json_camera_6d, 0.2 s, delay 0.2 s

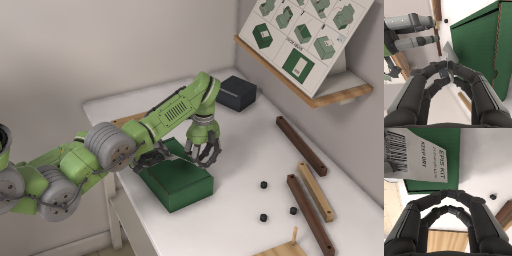R 32 99 1523, 0 81 59, 85 -31 42, 0, tips 18 -6 142, 18 3 143, -18 4 142, -18 -5 142. L -88 70 1539, 78 7 63, -46 74 49, 0, tips 18 5 147, 18 -8 147, -18 -2 145, -18 18 146. Base. Camera 1125, 0 -81 -59
{"right": {"position": [0.032, 0.099, 1.523], "rotation": [-0.521, -0.506, 0.687, 0.854, -0.307, 0.421], "gripper": 0.000, "thumb": [0.018, -0.006, 0.142], "index": [0.018, 0.003, 0.143], "middle": [-0.018, 0.004, 0.142], "ring": [-0.018, -0.005, 0.142]}, "left": {"position": [-0.088, 0.070, 1.539], "rotation": [0.429, 0.670, -0.606, -0.461, 0.739, 0.491], "gripper": 0.000, "thumb": [0.018, 0.005, 0.147], "index": [0.018, -0.008, 0.147], "middle": [-0.018, -0.002, 0.145], "ring": [-0.018, 0.018, 0.146]}, "base": [0.000, 0.000, 0.000]}

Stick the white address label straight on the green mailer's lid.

{"right": {"position": [0.032, 0.099, 1.523], "rotation": [-0.521, -0.506, 0.687, 0.854, -0.306, 0.422], "gripper": 0.000, "thumb": [0.018, -0.012, 0.144], "index": [0.018, 0.007, 0.145], "middle": [-0.018, 0.008, 0.145], "ring": [-0.018, -0.009, 0.145]}, "left": {"position": [-0.082, 0.067, 1.543], "rotation": [0.404, 0.811, -0.423, -0.583, 0.584, 0.564], "gripper": 0.000, "thumb": [0.018, 0.000, 0.145], "index": [0.018, -0.001, 0.144], "middle": [-0.018, -0.002, 0.145], "ring": [-0.018, 0.018, 0.146]}, "base": [0.000, 0.000, 0.000]}
